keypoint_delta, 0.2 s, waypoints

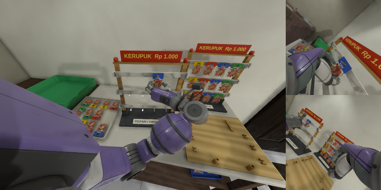R 524 231 134, -11 91 41, -25 -42 87, 30, tips 15 24 124, 21 69 125, 3 69 125, -12 70 121. L 72 250 406, 0 12 99, 100 0 0, 46, tips 15 -16 124, 24 -78 125, 6 -78 125, -10 -41 60. Base. Head 42 38. Camera 1274, 0 62 79, 100 0 0

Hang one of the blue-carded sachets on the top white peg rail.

R500500500t500499500i500501500m500500500r499500501 L500504506485500500515500500t500496500i500502500m500503499r500500500 B500500500
